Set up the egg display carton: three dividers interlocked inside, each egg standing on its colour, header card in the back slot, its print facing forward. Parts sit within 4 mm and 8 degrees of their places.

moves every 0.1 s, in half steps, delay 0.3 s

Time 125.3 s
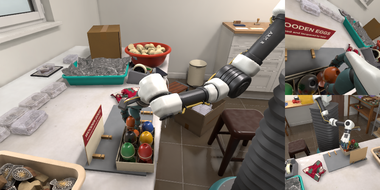C531 R488612382500600500436500577040t515518625i524572626m506573625r490542556l478542551e580572390

R502508498t500514497r500501499
R504508499
R502508498
R502508500
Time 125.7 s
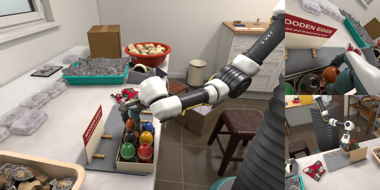C531 R488615382500600500436500577040t515518625i524572626m506573625r490542556l478542551e580572390

R502508500
R504508501
R504506501
hold
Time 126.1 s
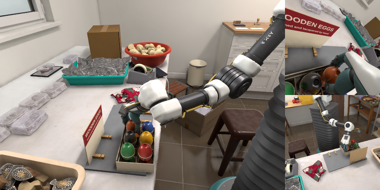C531 R488617382500600500436500577040t514518624i524572626m506573625r490543556l478542551e581572389

hold
Rt501507499i499497499m500497499
R502496498t501500500i500499500m500499500
R502494498t500498500i500502500m500502500
R502490498t500496500i500504500m500504500
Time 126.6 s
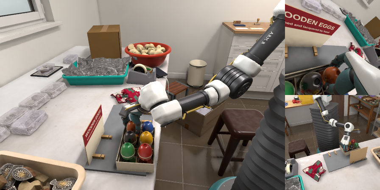C531 R488618382500600500436500577040t514518624i524572626m506573625r490543556l478542551e581572389

R502482500t500492500i500512500m500510500r500499502l500499501
R502472500t500493500i500510500r500497503l500500503
R502458500t500497500i500506500m500505500r500498506l500499503
R502448500r500499504l501498506
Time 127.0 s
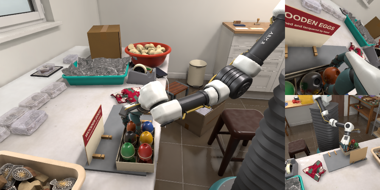C531 R488618382500600500436500577047t514514624i524575625m506576625r490543556l478542551e581572389

R502448500
R502456498r500500502
R502472498r500500502l500500502
R502486498r500500502
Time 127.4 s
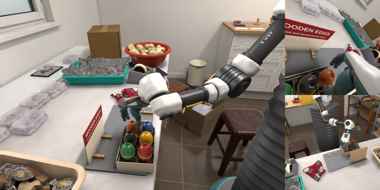C531 R488610382500600500436500577059t514509624i524584626m506583625r490540561l478540556e580572390

Rr500500502
Rr500500502
Rr500500502
hold
hold
